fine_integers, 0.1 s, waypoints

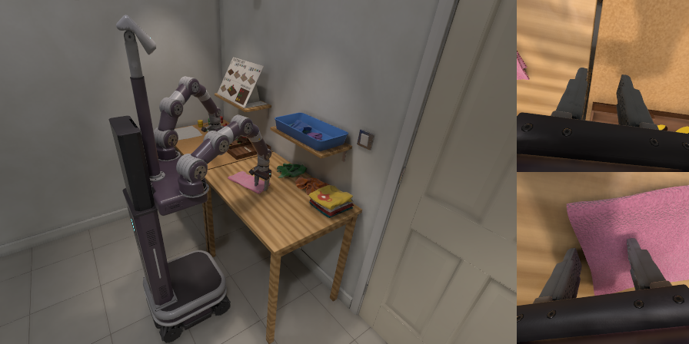R 517 -50 22, -2 7 -100, -36 93 7, 59. L 422 350 151, 0 0 -100, 0 100 0, 39. Base. Camera -288 -1237 951, 48 72 -50, 84 -54 2
51702,-4963,2166,5794,-30818,-1096,5871,42234,34970,15085,-67,-31397,76,3858,0,0,0

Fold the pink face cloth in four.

51654,-5013,2027,5789,-30824,-1023,5871,42197,34989,15092,-53,-31409,88,3858,-3,68,8
